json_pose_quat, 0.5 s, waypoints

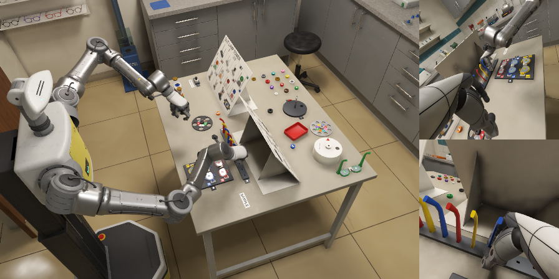R 780 32 25, 2 37 -93, 100 -6 0, 0, tips 18 39 122, 19 63 124, 7 47 73, -11 44 64. L 570 271 153, 0 -1 -100, -72 70 0, 15, tips 16 -29 122, 18 -72 123, 7 -47 80, -11 -44 71. Base. Camera 411 -930 1298, 16 65 -74, 95 -31 -7
{"right": {"position": [0.780, 0.032, 0.025], "rotation": [0.129, -0.715, -0.674, -0.137], "gripper": 0.000, "thumb": [0.018, 0.039, 0.122], "index": [0.019, 0.063, 0.124], "middle": [0.007, 0.047, 0.073], "ring": [-0.011, 0.044, 0.064]}, "left": {"position": [0.570, 0.271, 0.153], "rotation": [0.002, 0.388, -0.922, 0.003], "gripper": 0.015, "thumb": [0.016, -0.029, 0.122], "index": [0.018, -0.072, 0.123], "middle": [0.007, -0.047, 0.080], "ring": [-0.011, -0.044, 0.071]}, "base": [0.000, 0.000, 0.000]}

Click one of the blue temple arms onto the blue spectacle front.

{"right": {"position": [0.776, 0.027, 0.042], "thumb": [0.019, 0.048, 0.119], "index": [0.021, 0.055, 0.119], "middle": [0.007, 0.048, 0.068], "ring": [-0.011, 0.045, 0.061]}, "left": {"index": [0.017, -0.071, 0.123], "ring": [-0.011, -0.043, 0.071]}}
